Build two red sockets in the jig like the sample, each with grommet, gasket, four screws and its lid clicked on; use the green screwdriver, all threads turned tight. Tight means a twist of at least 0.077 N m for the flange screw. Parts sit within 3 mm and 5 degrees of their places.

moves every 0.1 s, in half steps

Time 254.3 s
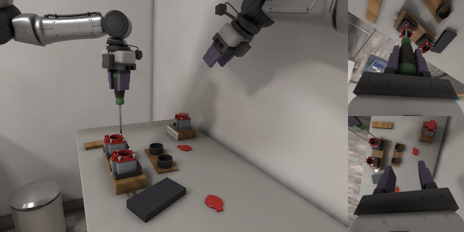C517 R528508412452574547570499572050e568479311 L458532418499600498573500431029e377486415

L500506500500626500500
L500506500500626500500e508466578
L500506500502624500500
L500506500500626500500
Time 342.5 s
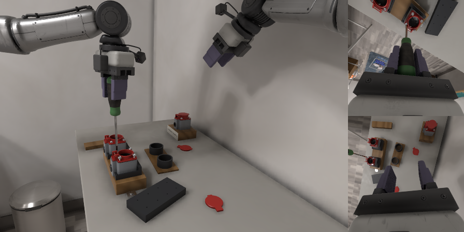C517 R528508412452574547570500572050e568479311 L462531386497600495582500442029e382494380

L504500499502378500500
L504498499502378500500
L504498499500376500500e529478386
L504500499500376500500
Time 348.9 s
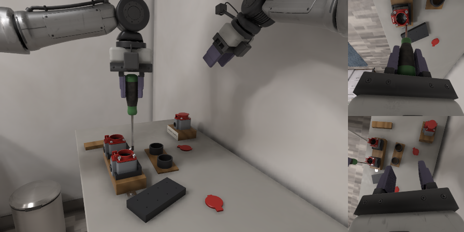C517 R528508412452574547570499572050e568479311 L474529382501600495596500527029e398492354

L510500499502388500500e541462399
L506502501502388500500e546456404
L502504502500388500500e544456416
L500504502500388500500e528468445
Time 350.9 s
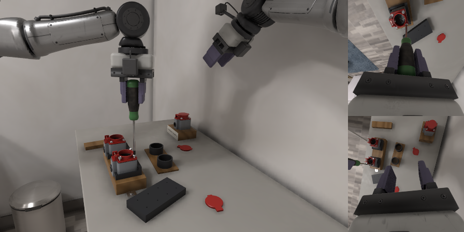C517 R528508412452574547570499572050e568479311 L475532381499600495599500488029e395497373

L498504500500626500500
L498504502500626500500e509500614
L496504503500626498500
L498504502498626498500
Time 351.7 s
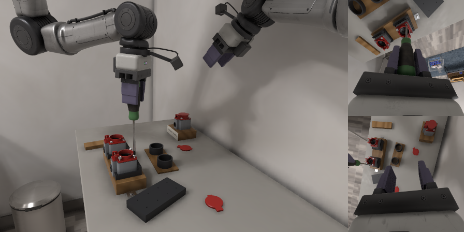C517 R528508412452574547570499572050e568479311 L475532382495600501466499406029e404493416

L500504502500626500500
L500504502500626500500
L500504500500626500500
L502504500502624500500
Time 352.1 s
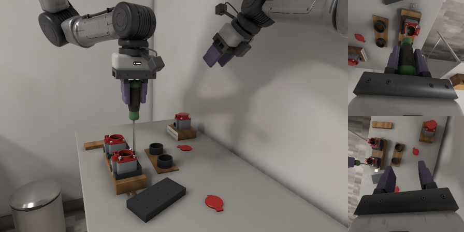C517 R528508412452574547570499572050e568479311 L475532383498600505405499468029e414486433

L502504500502624500500
L502504500500626500500e573440566
L502504500500626500500
L502504498500626498500
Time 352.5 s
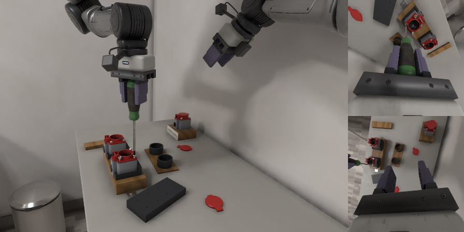C517 R528508413453574547570499572050e568479311 L476532382502600504416500554029e428474446

L500504498500626498500
L500504498500626498500
L500504498500616500500
L500498498502572500500e546462509
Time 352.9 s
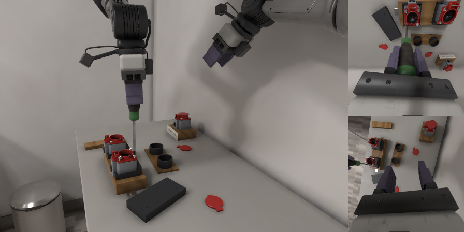C517 R528508412452574547570499572050e568479311 L476532382505600500487500599029e445459454

L500492498502516500500e490508500
L500488498500452498500e414566483
L500490502500404500500e388588466
L496496503500380500500
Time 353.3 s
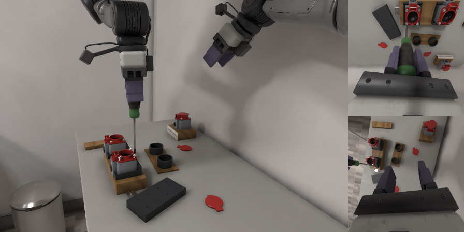C517 R528508412452574547570500572050e568479311 L476531382505600502464500593029e433469451

L498498502502376500500
L498500502500378500500
L496500501500380500500e444548448
L498500500500380500500
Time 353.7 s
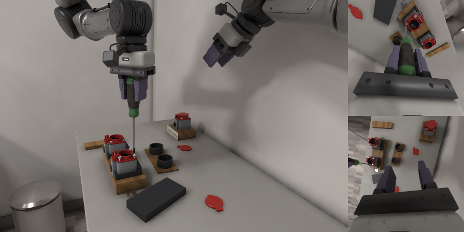C517 R528508412452574547570500572050e568479311 L475530383501600505405500531029e418481440

L500500500500378500500
L498502498500376500500
L498500498502376500500
L498500498502378500500
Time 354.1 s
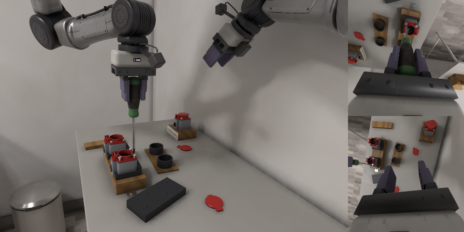C517 R528508412452574547570500572050e568479311 L475530382497600504416500446029e407490424

L498500498500378500500
L497500496500376500500
L499500496500376500500
L501500496500378500500e474516407
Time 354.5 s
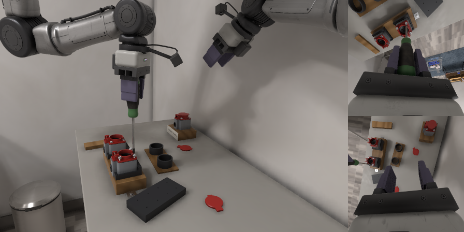C517 R528508412452574547570500572050e568479311 L474530382494600500490499400029e399496404

L502500498500378500500
L502500498502376500500
L502500498502376500500
L504498497500380500500e496494381
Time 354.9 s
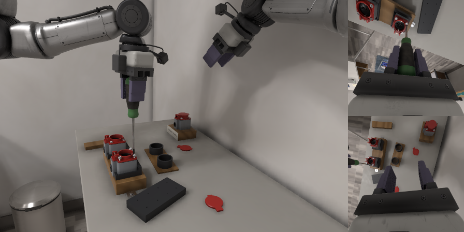C517 R528508412452574547570500572050e568479311 L474531382496600496564500423029e396497383

L504498499500386500500
L504500497502386500500
L504500499502382500500
L504498499502378498500e526470389
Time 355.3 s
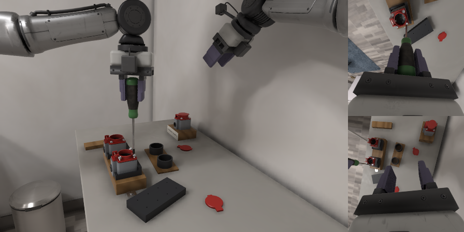C517 R528508412452574547570500572050e568479311 L475531381500600494600500508029e398494358

L506498501502376498500
L506498501500376500500e543458396
L504498501500378500500
L505498503502378500500e545456420
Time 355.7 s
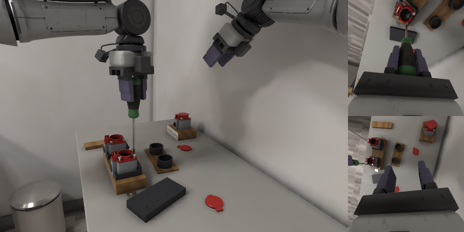C517 R528508412452574547570500572050e568479311 L475531382504600496565500576029e406485336

L502498502502382500500e524474456
L503498504502412500500e509488482
L500498502500458500500
L502500500
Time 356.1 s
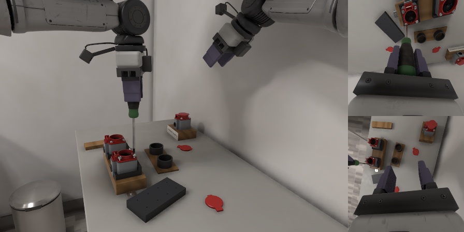C517 R528508412452574547570499572050e568479311 L475531382505600501499500600029e410481330

hold
hold
L502504500500502498500
L502512502500506498500
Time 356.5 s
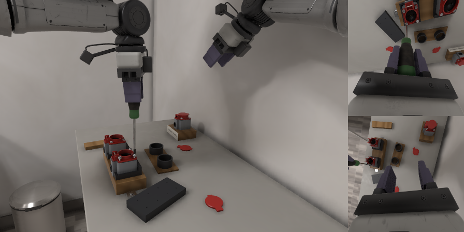C517 R528508412452574547570499572050e568479311 L476531382506600500498500600029e410481330

L502514502500538500500
L502508500500582500500e458540569
L502504498502614498500e444550596
L500504498500624498500
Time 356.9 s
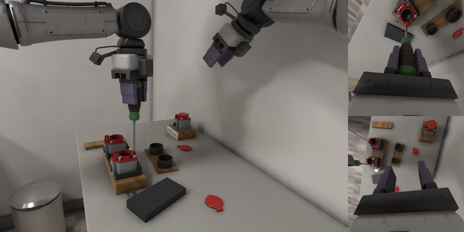C517 R528508412452574547570500572050e568479311 L476532382504600497556500583029e403488342

L500504498500626498500e456542612
L498504500500626498500
L498504500499626496500
L498504500500624498500e481522616
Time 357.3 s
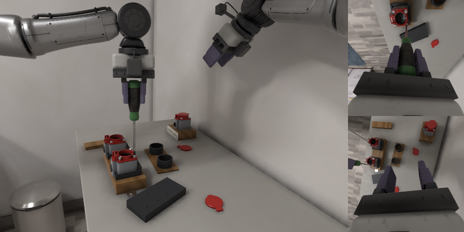C517 R528508412452574547570499572050e568479311 L475532382501600494598501519029e396495365

L498504500502624498500
L498504502500626498500
L498504502500626498500
L498504502500626498500e513496611
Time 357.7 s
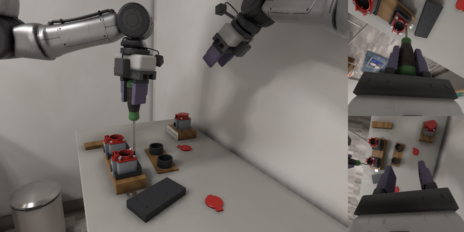C517 R528508412452574547570499572050e568479311 L475533382495600496569500427029e396498388

L498504502500626498500
L498504502500626498500
L500504502502624498500
L500504502502624498500e535476598
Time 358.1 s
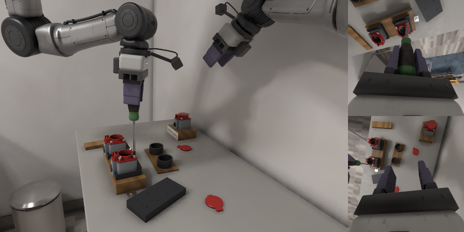C517 R528508412452574547570499572050e568479311 L475533382494600500486499401029e401495409

L500504502502626498500
L502504502500626500500
L502504502502626500500
L502504502502626498500
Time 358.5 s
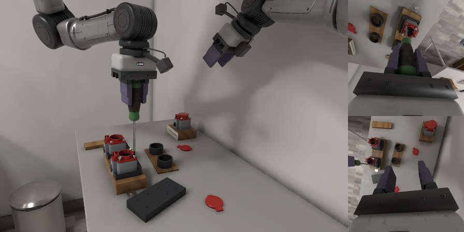C517 R528508412453574547570499572050e568479311 L475533382497600505414499449029e410489427

L502504502500624498500
L502504502500624498500
L504504499502626498500
L504504499502626498500
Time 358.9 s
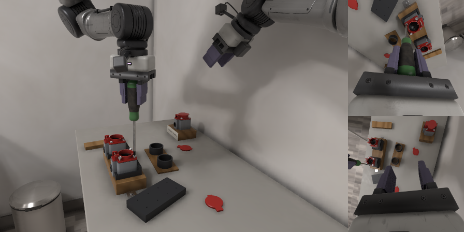C517 R528508412452574547570499572050e568479311 L475533383502600505407500536029e422479442

L504504499502626498500
L502504498502626498500
L502504498502626498500
L502504498502626498500
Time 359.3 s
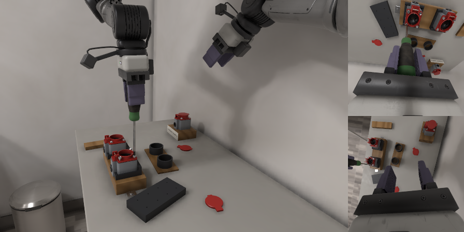C517 R528508412452574547570499572050e568479311 L476533382505600502459500591029e438465452

L502500500500592498500
L500494500e521480507
L502488498502474498500e442546489
L500488500502418500500e392586470
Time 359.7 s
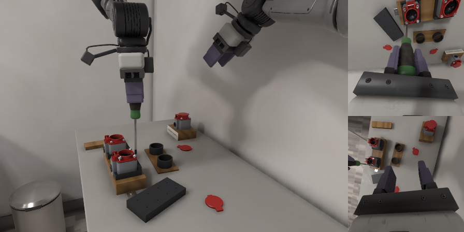C517 R528508412453574547570499572050e568479311 L476531382506600501482500598029e442462453

L496494501500386500500e392586456
L499498504500376500500
L498500502500376500500
L496502501500380500500e441552446
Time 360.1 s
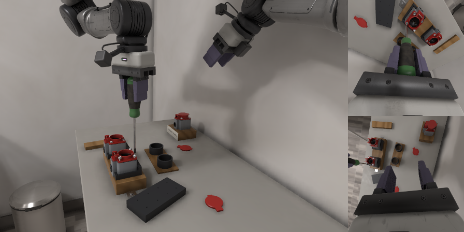C517 R528508412452574547570500572050e568479311 L476531383503600504413500549029e422477443

L498500500502382500500
L500500502502380500500
L498500498500376500500
L495500497500376500500
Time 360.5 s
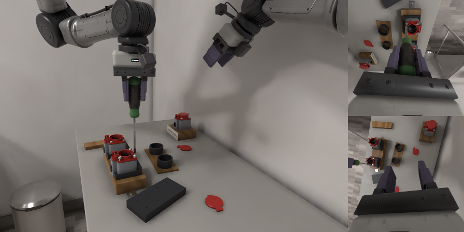C517 R528508412452574547570500572050e568479311 L475531383498600505407500463029e411487430

L498500498500376500500
L500500498500378500500
L498500498500376500500
L498500498500376500500e466522410
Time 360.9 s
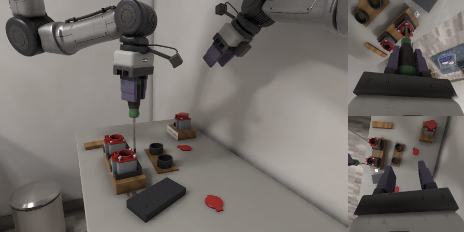C517 R528508412452574547570500572050e568479311 L475531382494600501471499404029e402494411

L499500496502376500500
L501500496502378500500
L501500496500378500500
L502500498500376500500
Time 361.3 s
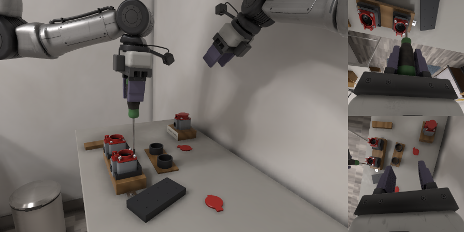C517 R528508412452574547570500572050e568479311 L475531382495600497547500412029e397497390

L504500497500380500500
L504500497502384500500
L504498499502386500500
L504498499502382500500
